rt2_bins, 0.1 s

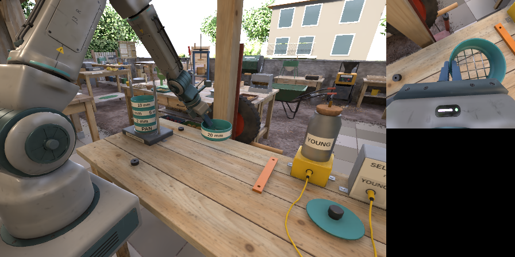R 611 -86 125, 50 -29 -81, -51 -86 -1, 6. Base. Camera -33 -388 408, 79 46 -40, 50 -86 -1

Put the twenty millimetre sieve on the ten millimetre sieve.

0 121 145 136 128 127 137 254 128 128 128
